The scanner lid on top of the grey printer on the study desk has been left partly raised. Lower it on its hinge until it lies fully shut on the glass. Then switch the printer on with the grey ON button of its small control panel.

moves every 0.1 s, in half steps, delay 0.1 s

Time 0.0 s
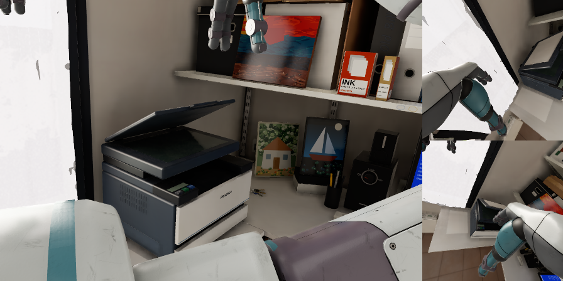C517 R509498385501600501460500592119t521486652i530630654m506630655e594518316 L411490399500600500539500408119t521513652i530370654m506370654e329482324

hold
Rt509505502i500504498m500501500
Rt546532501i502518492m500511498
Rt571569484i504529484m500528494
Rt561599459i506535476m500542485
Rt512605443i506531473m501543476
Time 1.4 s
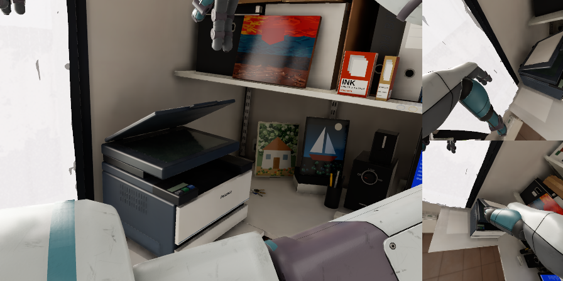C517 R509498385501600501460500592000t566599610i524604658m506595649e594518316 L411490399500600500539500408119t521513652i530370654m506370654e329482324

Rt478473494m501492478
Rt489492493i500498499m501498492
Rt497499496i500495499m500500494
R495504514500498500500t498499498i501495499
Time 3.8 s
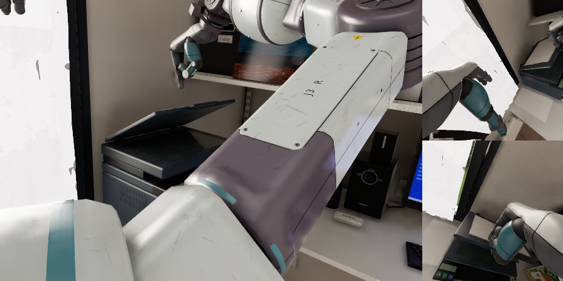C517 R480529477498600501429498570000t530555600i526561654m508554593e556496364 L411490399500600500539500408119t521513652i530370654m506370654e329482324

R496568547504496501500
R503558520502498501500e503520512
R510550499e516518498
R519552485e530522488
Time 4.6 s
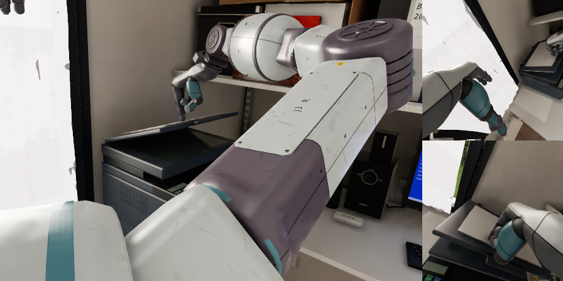C517 R482554485497600502426497567000t530555600i526561654m508554593e558506369 L411490399500600500539500408119t521513652i530370654m506370654e328482324

R515566488
R510554491i500498499
R505544495
R503538497i500499500
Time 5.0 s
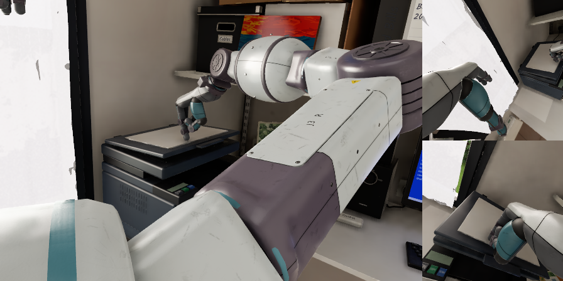C517 R486569482497600502426496567000t530555600i526559653m508554593e563512367 L411490399500600500539500408119t521513652i530370654m506370654e328482324

R504540499
R504546499i500499500
R502548499i499502500
R502548499
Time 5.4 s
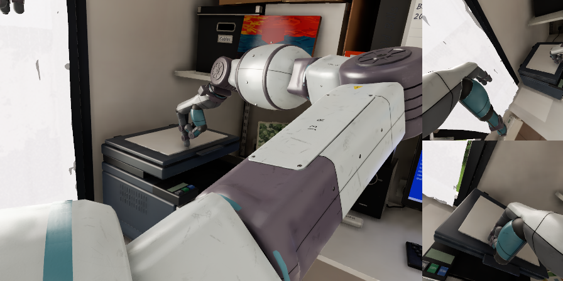C517 R486573482496600503426495567000t530554600i526557653m508554593e564514367 L411490398500600500539500408119t521513652i530370654m506370654e328482324

Ri499503501
Ri499503501
Ri499503501
Ri499504501
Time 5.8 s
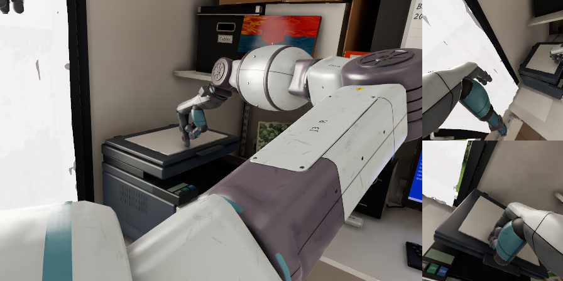C517 R486573482496600504426494567000t530553600i526557653m508554593e565515367 L411490398500600500539500408119t521513652i530370654m506370654e328482324

R502534499497498497500
R502510499498498499500
R500488477503494503500i499505502
R501466440511492511500i499506502
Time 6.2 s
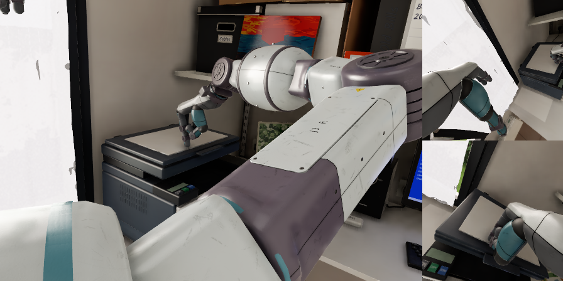C517 R486573482496600503426495567000t530553600i526558653m508554593e565515367 L411490398500600500539500408119t521513652i530370654m506370654e328482324

R502458406517490516500i499502501
R504472389517490518500i500499500
R501500394515488517500
R497526412510490516500i500498499
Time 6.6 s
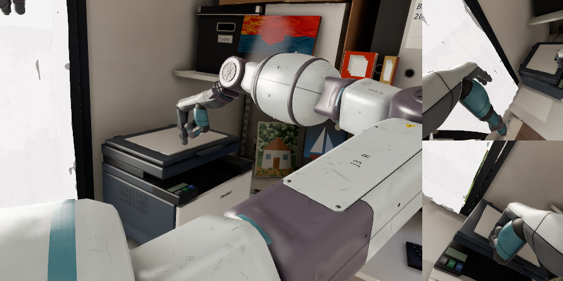C517 R486566466486598513423481561000t530555600i525562654m508554593e581528353 L411490399500600500539500408119t521513652i530370654m506370654e329482324

R495542427510490514500
R496558437510490516500
R499578442513488517500i500501500
R501586456510490514500e504638451
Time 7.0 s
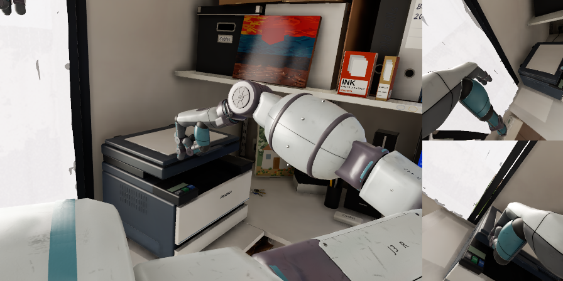C517 R485574450474594521422467553000t530554600i526560654m508554593e590562342 L411490400500600500539500408119t521513652i530370654m506370654e329482324

R500580477
R498560494
R496546501
R499536502500500500500
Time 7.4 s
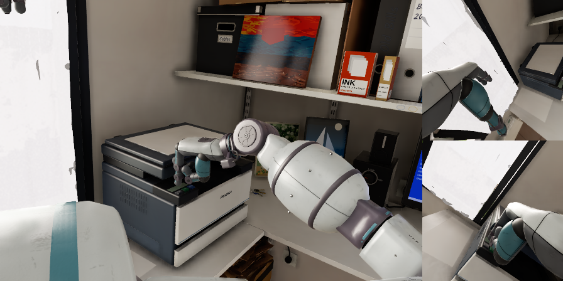C517 R485589444467591525422459547000t530554600i526560654m508554593e590582335 L411489399500600500539500408119t521513652i530370654m506370654e329482324

R502528499
R503520497
R502516499
hold
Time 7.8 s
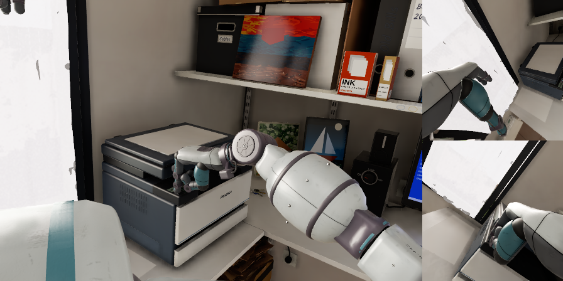C517 R485594444467591525422459547000t530554600i526561654m508554593e590585334 L411490399500600500539500408119t521513652i530370654m506370654e329482324

hold
hold
R502496499
R506476498
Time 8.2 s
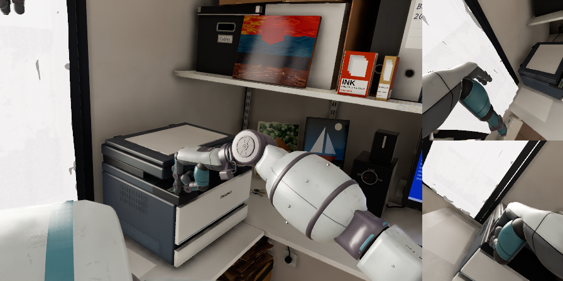C517 R485594444467591525422459547000t530554600i526561654m508554593e590585334 L411490399500600500539500408119t521513652i530370654m506370654e329482324

R518448491
R530424482
R542416470
R548420464
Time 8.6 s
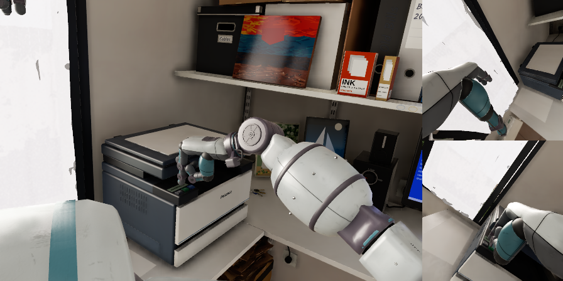C517 R488585442467591525422459547000t530554600i526560654m508554593e590586333 L411490399500600500539500408119t521513652i530370654m506370654e329482324

R551432466
R546446469
R535462476
R523474484
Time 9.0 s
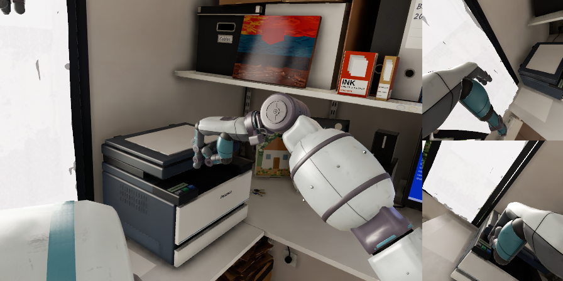C517 R498570435467591525422459547000t530554600i526560654m508554593e590591331 L411490399500600500539500408119t521513652i530370654m506370654e329482324

R511486493
hold
R500500500
hold
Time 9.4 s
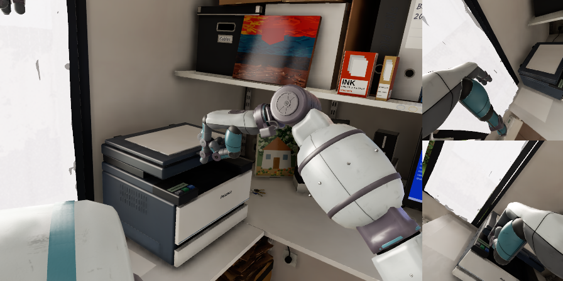C517 R501567433467591525422459547000t530554600i526560654m508554593e590592331 L411490399500600500539500408119t521513652i530370654m506370654e329482324

Ri500502501
Rt500501509i499511503m500500505
Rt497492533i497533505m499504524
Rt494463551i501552503m498531550
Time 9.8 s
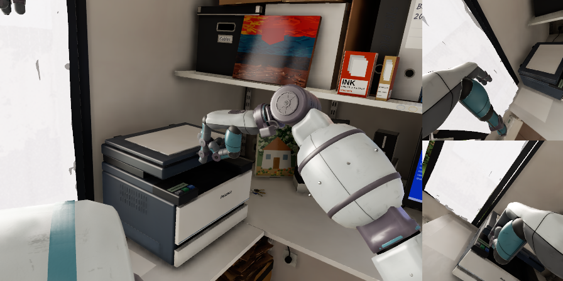C517 R502567433468591525422459547000t530555606i525566656m508554597e590592331 L411490399500600500539500408119t521513652i530370654m506370654e329482324

Rt493441541i503553498m498558551
Rt495443517i505535496m499568532
Rt498467501i504522495m500538512
Rm500520500
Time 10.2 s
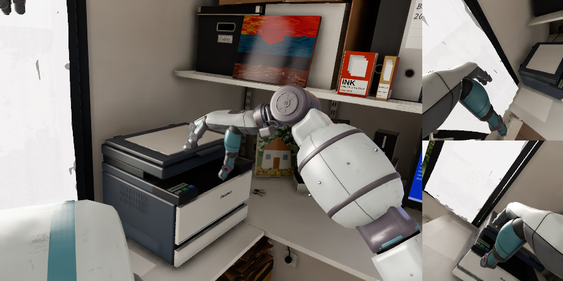C517 R501567433468591525422459547102t522495653i528618657m506618655e590591331 L411490399500600500539500408119t521513652i530370654m506370654e329482324

Rt500495499m500509499
hold
hold
hold
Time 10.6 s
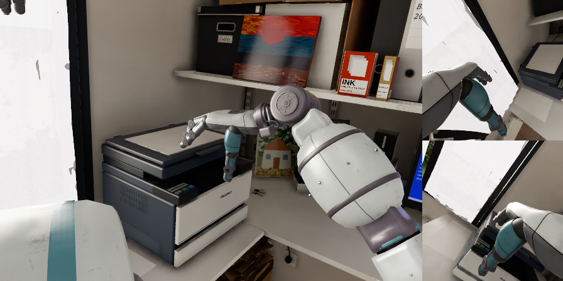C517 R501567433468591525422459547119t522487652i530628654m506630654e590591331 L411490399500600500539500408119t521513652i530370654m506370654e329482324

hold
hold
hold
hold
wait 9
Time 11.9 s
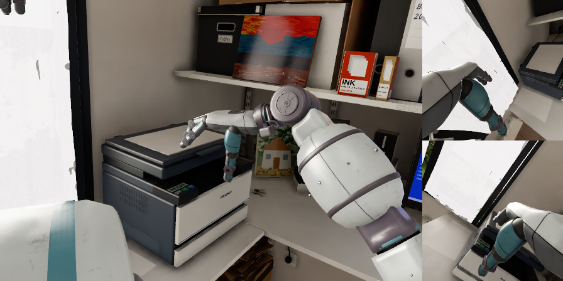C517 R501567433468591525422459547119t522487652i530628654m506630654e590591331 L411490399500600500539500408119t521513652i530370654m506370654e329482324

hold
hold
hold
hold
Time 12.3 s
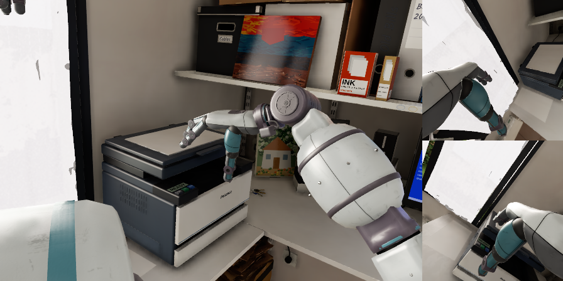C517 R501567433468591525422459547119t522487652i530628654m506630654e590591331 L411490399500600500539500408119t521513652i530370654m506370654e329482324

hold
hold
hold
hold
